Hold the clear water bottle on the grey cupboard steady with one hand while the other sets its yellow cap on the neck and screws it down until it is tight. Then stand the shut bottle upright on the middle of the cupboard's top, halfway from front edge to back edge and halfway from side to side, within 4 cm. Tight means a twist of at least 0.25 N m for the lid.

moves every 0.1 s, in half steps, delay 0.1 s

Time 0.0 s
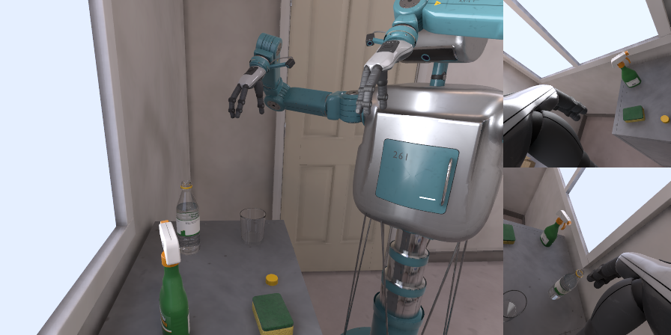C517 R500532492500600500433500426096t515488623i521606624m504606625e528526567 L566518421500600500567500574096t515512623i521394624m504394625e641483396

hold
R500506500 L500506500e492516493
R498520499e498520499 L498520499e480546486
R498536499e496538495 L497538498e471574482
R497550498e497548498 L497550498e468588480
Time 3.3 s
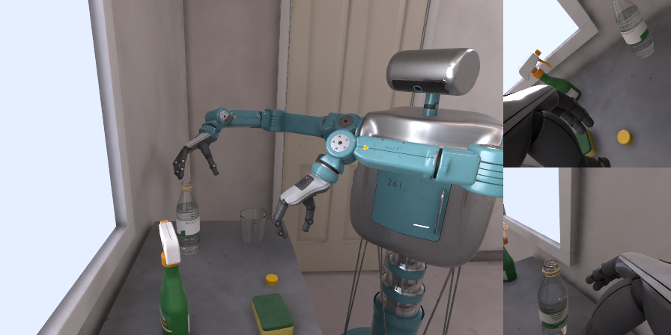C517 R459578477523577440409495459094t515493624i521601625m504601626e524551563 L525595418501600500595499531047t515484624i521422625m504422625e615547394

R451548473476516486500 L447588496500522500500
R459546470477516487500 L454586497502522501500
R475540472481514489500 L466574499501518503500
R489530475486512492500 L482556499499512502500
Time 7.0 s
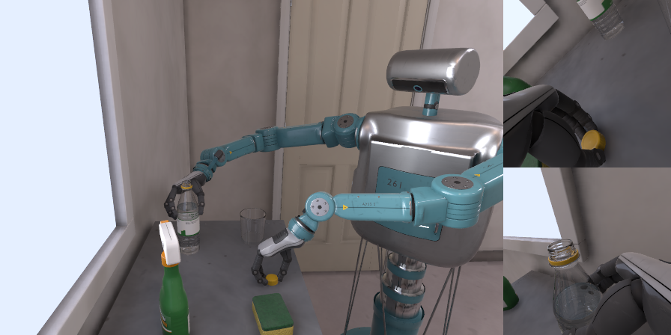C517 R457597453522562425404500472054t514512624i522580625m504581625e518565550 L515622417500600500599500514022t514471624i522434626m504434625e610563403

R531474485497492501500 L509422505500480500500
R555480476500488500500 L514412508500476500500
R571488467500484500500 L517412510500476500500t505471489i498521492
R581494463500482500500 L518416513501476498500
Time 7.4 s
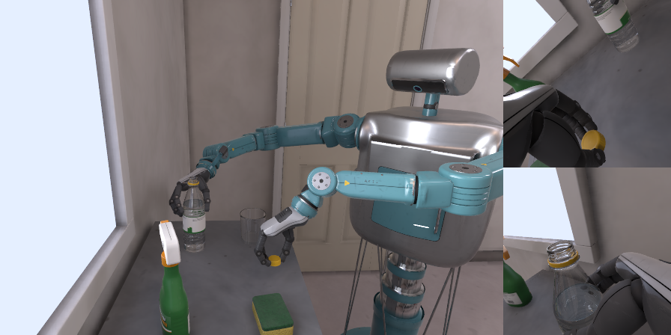C517 R468593448529561426407500464054t514511624i522580625m504581625e519563552 L518604418500600500595500530023t514471624i522434625m504434625e611553400

R586496461500482500500 L520416514501476498500e503444499
R586498461500480500500 L522416514500476500500
R587498459498480499500t505532493 L523416513498476499500
R587498459498480499500e496502491 L518416513501476498500
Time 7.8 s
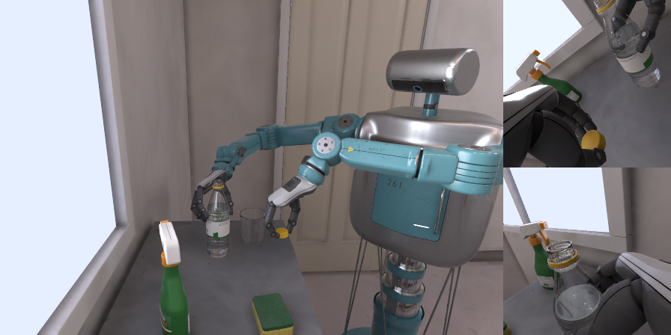C517 R486593440538561431413500451054t514511624i522580625m504581625e519564552 L522586421500600500588500547023t515472624i521434625m504434624e611542401

R587498459500482500500 L515416511501476498500
R584498460500482500500e494502490 L513414510500476500500e498434531
R586498461500480500500e494514478 L508416507498476499500e498432540
R587496459500480500500 L503430504498480499500
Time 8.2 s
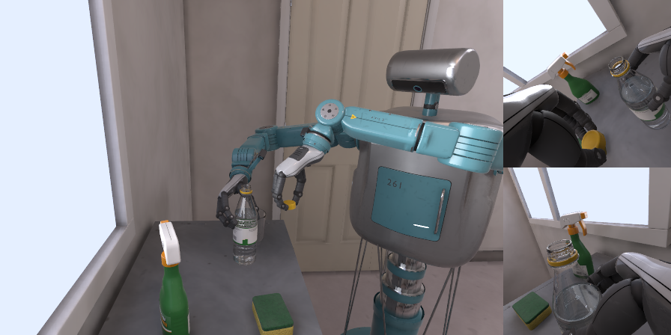C517 R504593432547561437420499440054t515511624i522580625m504581625e518565548 L525568423500600500579500562023t515472624i521434625m504434624e610530406

R584500460500482500500 L498450503500486500500
R572502465500484500500 L499476502
R560504472500486500500 L500496500
R544510479500490500500 L500510500
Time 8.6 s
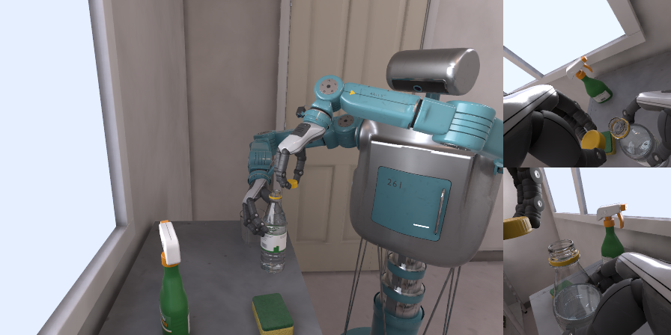C517 R518593426553562442427500432054t515511624i522580625m504581625e517570542 L525562423500600500575500566023t515472624i521434625m504434624e610526410

R530514487498492499500 L500518500
R517516494499494497500 L500522500
R506514497500496500500 L500524500
R500508500 L500520500
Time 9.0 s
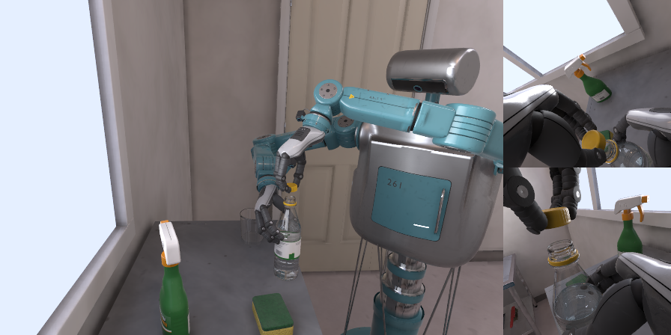C517 R524597423557561445431500428054t515511624i522580625m504581625e517572540 L524566423500600500575500566023t515472624i521434625m504434624e609528409

R499502502 L500516500
hold
hold
L501500498500498500500
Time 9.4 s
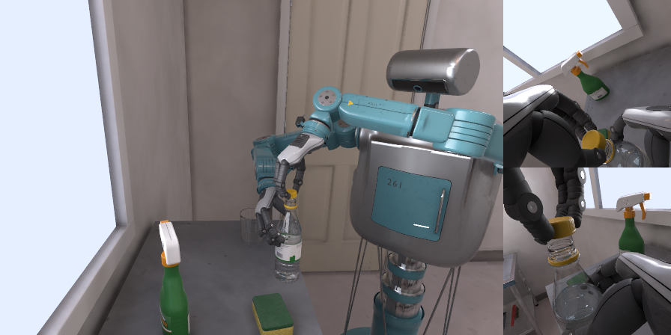C517 R524597423557561445431499428054t515511624i522580625m504581625e517572540 L524568423500600500575500566023t515472624i521434625m504434624e609530409

hold
hold
L502502501
L503506502
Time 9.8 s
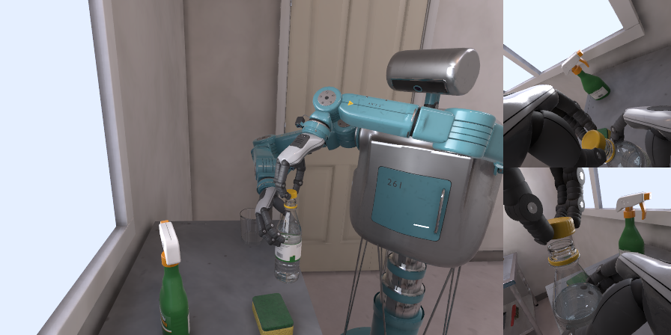C517 R524597423557561445431499428054t516511624i522580625m504581625e517572540 L525569423500600500574500567023t515472624i521434625m504434624e609530409

L503508502
L502510501
L502510501
L502508501
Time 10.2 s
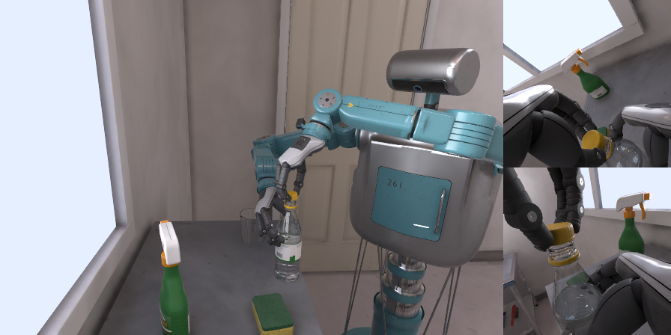C517 R524597423557561445431499428054t516511624i522580625m504581625e517572540 L525570423500600500574500567023t515472624i521434625m504434624e609531408

L500508500t503471489m500508497
L499510502
L499510502
L500508500
